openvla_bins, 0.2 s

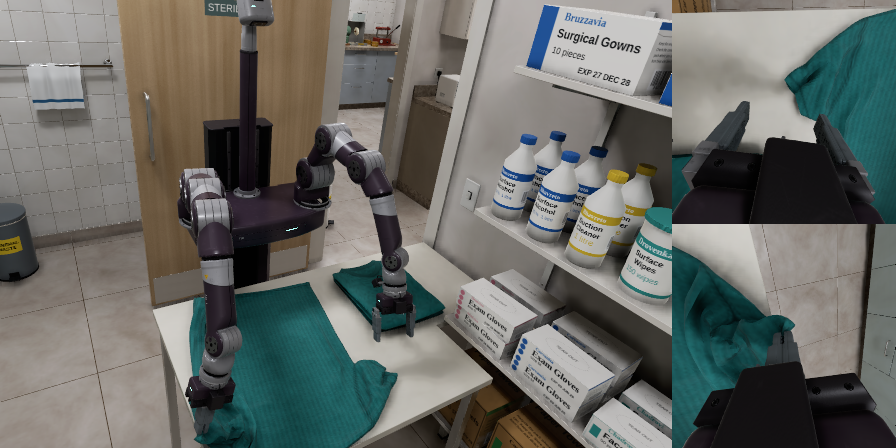R -310 465 1064, -28 93 22, -79 -9 -60, 3. L 167 319 1335, 0 98 18, -95 6 -31, 94. Base. Camera 1815, 10 -87 -48

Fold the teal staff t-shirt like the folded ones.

122 131 127 128 128 128 0 128 128 128 128 128 128 254 128 128 128
